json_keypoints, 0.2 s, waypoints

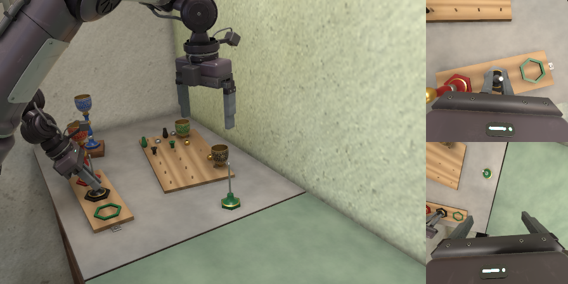R 527 -263 1111, 0 0 -100, 0 -100 0, 110. L 449 93 870, 41 -31 -86, -60 -80 0, 16. Base. Camera -41 -788 1406, 68 61 -42, 65 -76 -6
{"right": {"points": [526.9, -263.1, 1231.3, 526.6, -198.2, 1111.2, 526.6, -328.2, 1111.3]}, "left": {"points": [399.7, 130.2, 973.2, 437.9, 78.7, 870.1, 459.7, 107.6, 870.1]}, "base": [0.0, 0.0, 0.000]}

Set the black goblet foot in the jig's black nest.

{"right": {"points": [526.8, -263.2, 1231.3, 526.5, -198.3, 1111.3, 526.5, -328.3, 1111.4]}, "left": {"points": [400.0, 130.1, 972.6, 433.1, 72.2, 869.5, 464.7, 113.8, 869.5]}, "base": [0.0, 0.2, 0.000]}
